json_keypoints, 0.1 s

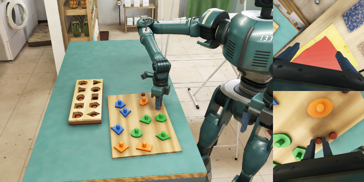R 350 -256 28, 0 -1 -100, -90 -43 0, 21. L 480 254 240, 0 0 -100, 0 100 0, 110. Base. Camera 1133 421 755, -58 -62 -53, -73 69 0
{"right": {"points": [350.4, -254.4, 147.8, 369.0, -246.8, 27.8, 332.0, -264.4, 27.9]}, "left": {"points": [479.5, 254.0, 359.7, 479.4, 318.9, 239.6, 479.6, 188.9, 239.7]}, "base": [0.0, 0.0, 0.000]}

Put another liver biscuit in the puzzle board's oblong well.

{"right": {"points": [350.1, -254.5, 147.8, 367.4, -247.5, 27.8, 333.1, -263.9, 27.9]}}
